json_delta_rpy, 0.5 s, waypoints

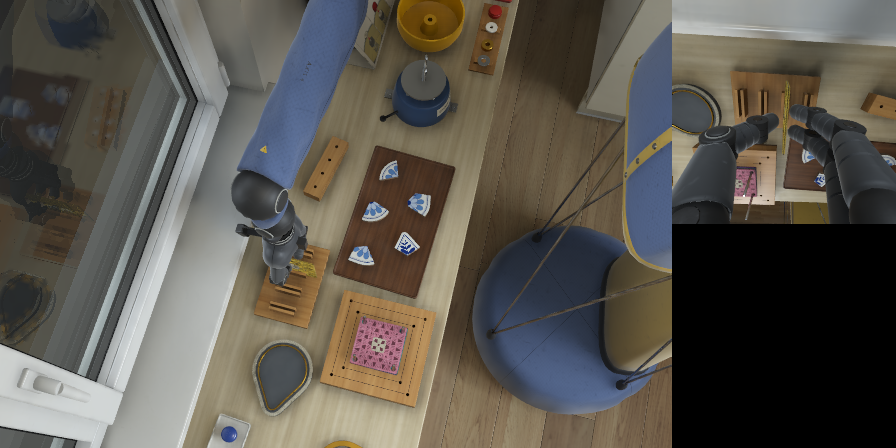R 738 156 117, 0 0 -100, -12 -99 0, 12, tips 0 -18 176, 15 16 178, -15 17 178. Camera 506 577 1625, 9 -32 -94, -99 -15 -5

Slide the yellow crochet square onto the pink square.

{"arm": {"position": {"x": 0.7, "y": 0.2, "z": 0.5}, "grip": 0.01, "thumb": {"thumb_x": 0.0, "thumb_y": 4.0, "thumb_z": 0.0}, "index": {"index_x": 0.0, "index_y": -5.0, "index_z": 0.0}, "middle": {"middle_x": 0.0, "middle_y": -6.0, "middle_z": 0.0}}}
